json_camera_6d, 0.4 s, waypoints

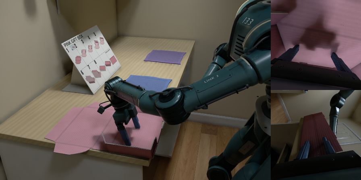R 154 84 1147, -65 25 -72, 19 -86 -46, 44. L -11 172 1070, 31 89 33, 30 -43 86, 110. Base. Camera 1441, -2 -90 -44
{"right": {"position": [0.154, 0.084, 1.147], "rotation": [0.738, 0.437, -0.513, 0.189, -0.865, -0.465], "gripper": 0.044}, "left": {"position": [-0.011, 0.172, 1.070], "rotation": [-0.903, 0.168, 0.396, 0.296, -0.426, 0.855], "gripper": 0.110}, "base": [0.000, 0.000, 0.000]}

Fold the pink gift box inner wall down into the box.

{"right": {"position": [0.153, 0.077, 1.145], "rotation": [0.739, 0.437, -0.514, 0.185, -0.864, -0.468], "gripper": 0.057}, "left": {"position": [-0.009, 0.183, 1.072], "rotation": [-0.901, 0.169, 0.400, 0.300, -0.423, 0.855], "gripper": 0.110}, "base": [0.000, 0.000, 0.000]}
